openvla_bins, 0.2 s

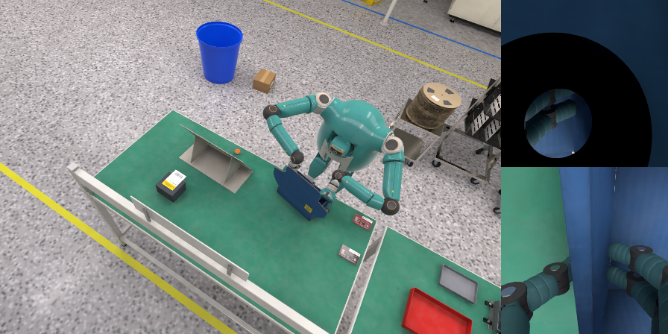R 201 101 1724, -20 64 74, 70 62 -35, 20, tips 0 -10 144, 12 27 146, -12 26 146. L 376 255 1640, -48 88 8, 79 47 -40, 4, tips 0 8 145, 12 -13 145, -12 -13 145. Base. Camera 1464, 10 -58 -81

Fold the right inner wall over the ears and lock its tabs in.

128 128 128 128 128 128 0 128 128 128 128 128 128 128 128 129 128 128 128 128 128 128 0 128 128 128 128 128 128 128 128 128 128 128 128
